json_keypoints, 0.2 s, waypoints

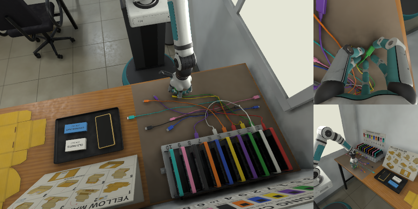R 557 81 835, 2 0 -100, -9 100 0, 28, tips 0 -19 147, 39 -13 146, 13 17 146, -15 20 146, -20 -7 147. Base. Camera 928 -98 1599, -38 6 -92, 20 98 -2
{"arm": {"points": [554.9, 80.6, 954.7, 559.1, 57.5, 834.7, 554.6, 105.0, 834.8], "thumb": [0.0, -18.6, 146.5], "index": [39.2, -12.6, 145.8], "middle": [13.3, 17.4, 146.5], "ring": [-15.0, 20.1, 146.4], "little": [-20.2, -6.5, 146.9]}, "base": [0.0, 0.0, 0.000]}

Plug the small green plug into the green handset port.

{"arm": {"points": [553.9, 80.1, 951.5, 558.0, 61.8, 831.3, 554.3, 101.3, 831.7], "thumb": [0.0, -13.6, 146.5], "index": [40.6, -13.1, 146.4], "middle": [10.3, 13.4, 146.5], "ring": [-12.6, 17.2, 146.4], "little": [-15.2, -4.5, 146.9]}, "base": [-0.1, 0.0, 0.000]}
